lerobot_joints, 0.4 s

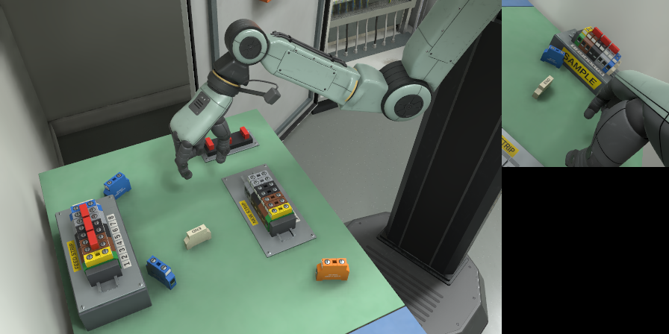R joints 42 15 104 17 -87 -27, 542 -314 94, -2 0 -100, 98 -20 -2, 37, tips 20 17 149, 19 95 149, 8 53 88, -14 49 78. Torso joints 714. Base. Camera 975 228 794, -51 -48 -72, -69 73 0
{"j1.pos": 42.1, "j2.pos": 15.0, "j3.pos": 103.7, "j4.pos": 17.3, "j5.pos": -86.6, "j6.pos": -26.7, "grip.pos": 32, "thumb_x.pos": 19.9, "thumb_y.pos": 17.4, "thumb_z.pos": 149.1, "index_x.pos": 19.4, "index_y.pos": 94.8, "index_z.pos": 149.5, "middle_x.pos": 7.8, "middle_y.pos": 52.7, "middle_z.pos": 88.3, "ring_x.pos": -13.8, "ring_y.pos": 48.7, "ring_z.pos": 78.5, "t1.pos": 714.1, "forward.pos": 0.0, "left.pos": 0.0, "turn_left.pos": 0.0}

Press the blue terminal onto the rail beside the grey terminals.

{"j1.pos": 44.0, "j2.pos": 28.5, "j3.pos": 81.3, "j4.pos": 22.9, "j5.pos": -81.0, "j6.pos": -38.4, "grip.pos": 32, "thumb_x.pos": 19.9, "thumb_y.pos": 17.7, "thumb_z.pos": 149.1, "index_x.pos": 19.5, "index_y.pos": 95.4, "index_z.pos": 149.3, "middle_x.pos": 7.8, "middle_y.pos": 52.9, "middle_z.pos": 88.9, "ring_x.pos": -13.7, "ring_y.pos": 48.5, "ring_z.pos": 79.7, "t1.pos": 714.2, "forward.pos": -0.1, "left.pos": 0.0, "turn_left.pos": 0.0}
